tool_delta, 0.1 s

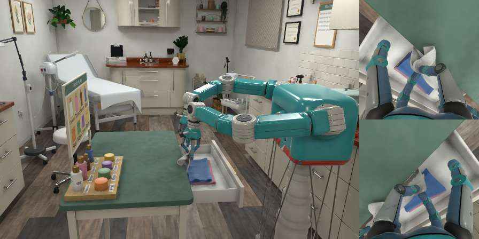R 42 538 1452, -12 99 -1, 99 12 9, 1, tips 0 -8 121, 75 0 121, 0 6 119, -83 0 119. L 59 537 1246, -11 99 0, -99 -11 -9, 0, tips 0 9 119, 76 0 122, 0 -5 119, -76 0 122. Base. Camera 1426, 1 29 96, 100 -2 0

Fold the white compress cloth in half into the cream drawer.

R499503514501499500499t500519486i500500500m500477483r499500499 L500498514500500500499t500485490i500500500m500522481r500500500 B500500500
